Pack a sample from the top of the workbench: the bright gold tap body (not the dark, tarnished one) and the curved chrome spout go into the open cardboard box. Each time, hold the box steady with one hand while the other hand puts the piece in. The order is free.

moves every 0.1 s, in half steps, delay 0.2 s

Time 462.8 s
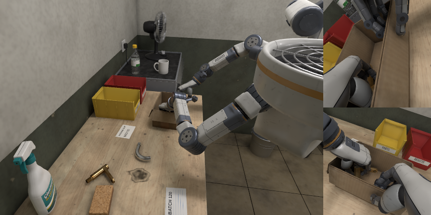C532 R532650501492593464401497515007t515537623i520559625m504559625r487558622l472557610e613568503 L512666484494600500537503407016t513474623i515431624m506455563r490457557l478458552e531626394

L500496500t501503500m500500506
L500478500t501502500m500499504l500500503
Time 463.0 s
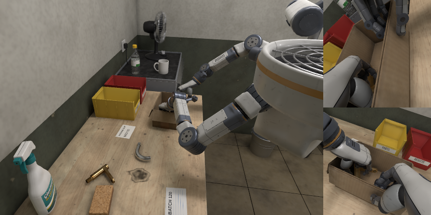C532 R532650501492593464401497515007t515537623i520559625m504559625r487558622l472557610e613568503 L512666484494600500537503407022t514479624i515427625m506457568r490459560l478460554e531626394

L500456500r500500502l500500502
L499434498m500500502r500500502
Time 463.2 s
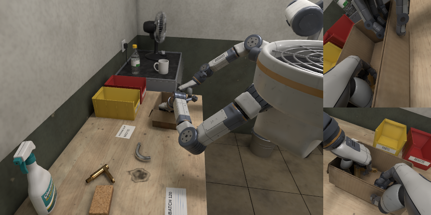C532 R532650501492593464401497515007t515537623i520559625m504559625r487558622l472557610e613568503 L512665484494600500537502407023t515480624i515427625m506457572r490460564l478461557e530626394

L499418498l501500501
L500412500l501500501
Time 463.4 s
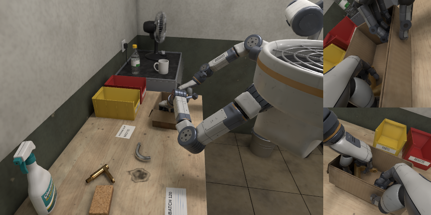C532 R532650501492593464401497515007t515537623i520559625m504559625r487558622l472557610e613568503 L512659484494600500538503407024t516481624i515427626m506456573r490460565l478460558e529624395

L499412498499502498500t500499500
L496412493498504501500
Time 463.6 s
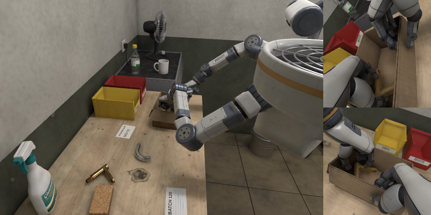C532 R532650501492593464401497515007t515537623i520559625m504559625r487558622l472557610e613568503 L512650484494600501537503407024t515481624i515427626m507457574r490460566l478461559e526621397

L491424480499510503500t500505500i500493500
L481462456501520506500
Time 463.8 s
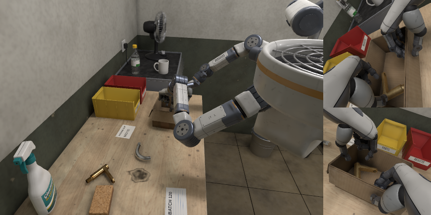C532 R532650501492593464401497515007t515537623i520559625m504559625r487558622l472557610e613568503 L511640483494600500537502407024t515481624i515427626m507457574r490460566l479461559e524618398

L472496436502530508500
L467518427503534510500
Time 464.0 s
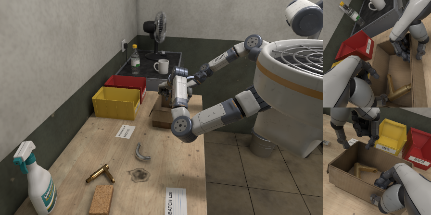C532 R532650501492593464401497515007t515537623i520559625m504559625r487558622l472557610e612568503 L510633481492600501532503405027t515483624i515424626m506457574r490460566l479461559e522615394

L467528427501536511500
L467532427501536511500
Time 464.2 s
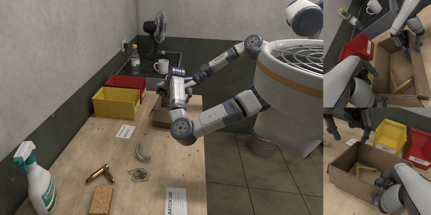C532 R532650501492593464401497515007t515537623i520559625m504559625r487558622l472557610e613568503 L507634473489599503520505402032t515485624i515421625m506457574r490460566l479461559e522613384

L467530427503534510500
L466530425502536512500
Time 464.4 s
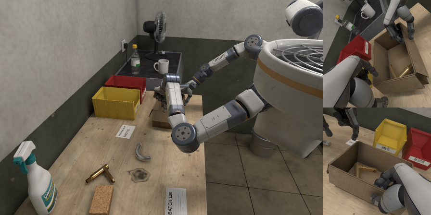C532 R532650501492593464401497515007t515537623i520559625m504559625r487558622l472557610e613568503 L503637465485599505506507400032t515486624i515420625m506457574r490460566l479461559e523609373

L468528429502536512500e518464440
L468528429502536512500e521482455
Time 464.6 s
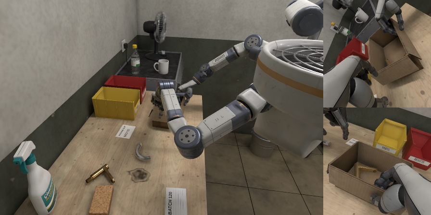C532 R532650501492593464401497515007t515537623i520559625m504559625r487558622l472557610e613568503 L499640457482598509493508401032t515486624i515420625m506457574r490460566l479461559e524604365

L467530427501536511500
L466530425501536511500
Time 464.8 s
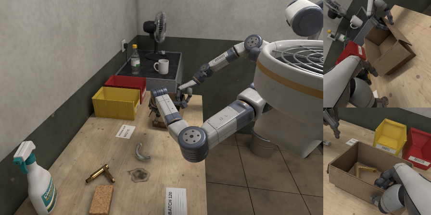C532 R532650501492593464401497515007t515537623i520559625m504559625r487558622l472557610e613568503 L495643450478597513480509402032t515486624i515420625m506457574r490460566l479461559e527601359

L467532427502536512500
L466534425502536512500
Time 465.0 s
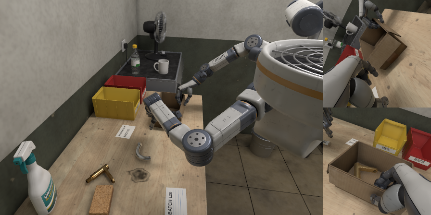C532 R532650501492593464401497515007t515537623i520559625m504559625r487558622l472557610e613568503 L491646442476596517467508406032t515486624i515420625m506457574r490460566l479461559e529603357

L465538423501536511500
L468546429501532511500
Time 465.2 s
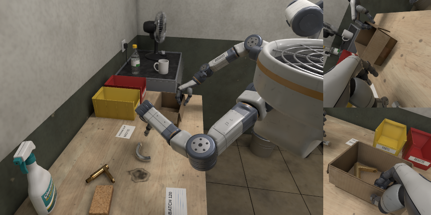C532 R532650501492593464401497515007t515537623i520559625m504559625r487558622l472557610e613568503 L487649434474594522455508411032t515486624i515420625m506457574r490460566l479461559e531606356

L471548438500524509500
L480544459498514505500
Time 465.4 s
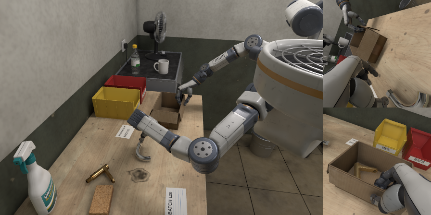C532 R532650501492593464401497515007t515537623i520559625m504559625r487558622l472557610e613568503 L483653426474593526443507418032t515486624i515420625m506457574r490460566l479461559e532608357

Ri500490497 L489532479
L497518490
